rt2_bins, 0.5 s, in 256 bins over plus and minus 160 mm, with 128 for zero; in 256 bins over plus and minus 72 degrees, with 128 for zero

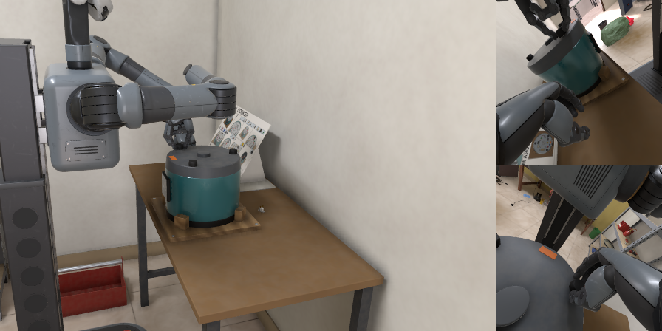R 356 155 234, 0 0 -100, -99 12 0, 20, tips 17 27 123, 25 64 124, 6 63 124, -13 40 64. L 411 330 114, 1 0 -100, -17 99 0, 29, tips 17 -24 123, 26 -70 125, 6 -69 124, -13 -40 67. Base. Camera 5 -1300 682, 36 87 -33, 93 -37 5

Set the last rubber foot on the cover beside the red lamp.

0 128 128 128 128 128 73 242 128 131 127 128 126 127 128 126 128 128 128 124 128 128 128 128 128 128 177 128 128 128 128 128 128 128 128 128 128 128 128 128 128 128
